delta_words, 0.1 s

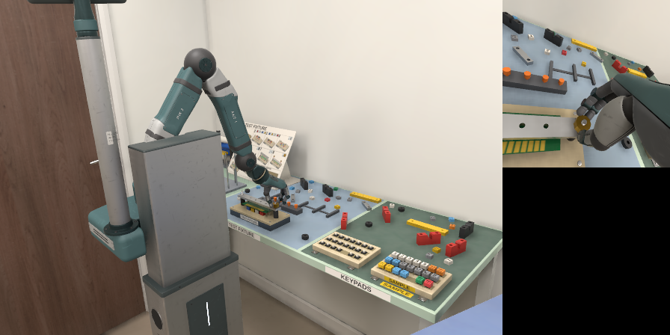R 59 564 1352, -4 97 23, 98 0 19, 19, tips 4 29 123, 23 61 125, 5 65 126. Base. Camera 1518, -2 30 96, 100 6 0

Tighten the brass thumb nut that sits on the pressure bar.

R right 1 near 1 tipaway 0 open 17t507490500i500513500m501510499 B500500500
